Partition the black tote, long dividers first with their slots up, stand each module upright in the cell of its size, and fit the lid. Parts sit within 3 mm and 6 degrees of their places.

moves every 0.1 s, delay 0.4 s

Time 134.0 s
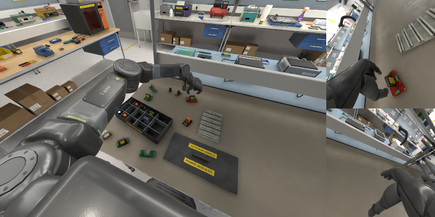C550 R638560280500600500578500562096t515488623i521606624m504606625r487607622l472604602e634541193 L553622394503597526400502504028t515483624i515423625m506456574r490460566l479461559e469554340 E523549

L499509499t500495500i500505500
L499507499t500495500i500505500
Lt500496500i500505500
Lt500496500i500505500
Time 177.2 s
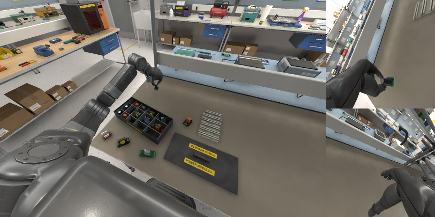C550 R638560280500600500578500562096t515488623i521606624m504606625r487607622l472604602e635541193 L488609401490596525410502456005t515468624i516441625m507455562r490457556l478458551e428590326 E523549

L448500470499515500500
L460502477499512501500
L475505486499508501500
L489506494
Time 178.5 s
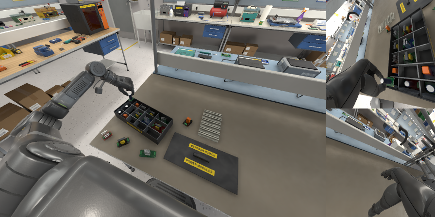C550 R638559280500600500578500562096t515488623i521606624m504606625r487607622l472604602e635541193 L450611379499596526400500494005t515468624i516441625m507455562r490457556l478458551e392582303 E523549

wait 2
L500502499501503500500t501488496i502512496
L500503499502506500500t501490497i502509497
L500504498502507501500t501492498i501507498
L500504499502506501500t501493498i501506498
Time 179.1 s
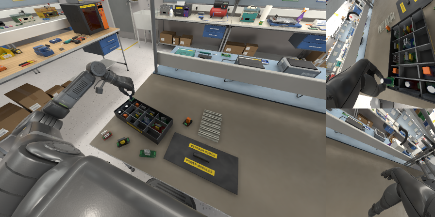C550 R638560280500600500578500562096t515488623i521606624m504606625r487607622l472604602e635541193 L451611379499596526400500494005t515468624i516441625m507455562r490457556l478458551e392582303 E523549

L500507500501504501500t501494498m500500501r500501501l500500501
L500510501501502500500t500494499i500506499m500500502r500501502
L501513501t500495499i500505499m500501503l501501502
L502514501r500500502
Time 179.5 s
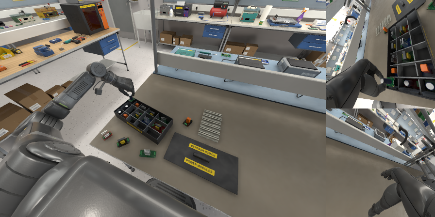C550 R638559280500600500578500562096t515488623i521606624m504606625r487607622l472604602e635541193 L451613379500596529400499501005t515468624i516440625m507455562r490457556l478458551e392582303 E523549

L501516501m500500502
L500517500t500496499r500501501l500500501
L500515499m500500502r500501501
L500511499t500497499i500504499m500500501
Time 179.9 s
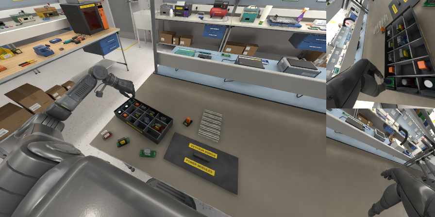C550 R638560280500600500578500562096t515488623i521606624m504606625r487607622l472604602e635541193 L451617379501595530400499504005t515468624i515440626m507456565r490458558l478459552e393584302 E523549

L500508500t500499500i500501500m500500499r500499500
L500506500t500501500i500499500m500500499r500499499l500500499
Li500499500
L500501500t500502500i500498500
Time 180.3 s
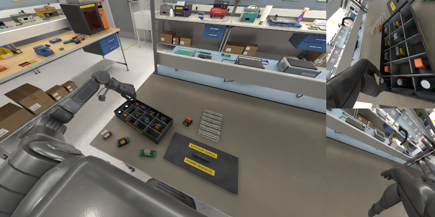C550 R638560280500600500578500562096t515488623i521606624m504606625r487607622l472604602e635541193 L451623379501595530400499504006t515469624i515440626m507456567r490459559l478459553e394587301 E523549

Lt500503500i499497500
Lt500504500i499497500
hold
Lt500504500
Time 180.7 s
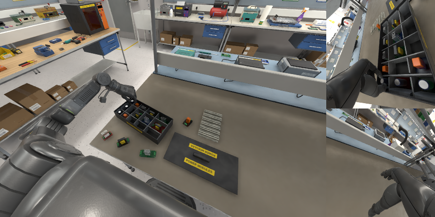C550 R638560280500600500578500562096t515488623i521606624m504606625r487607622l472604602e635541193 L451626379501595530400499504007t515470624i515439626m507456566r490458558l478459553e394588301 E523549

Li500498500
Lt500504501
Lt500505501
hold
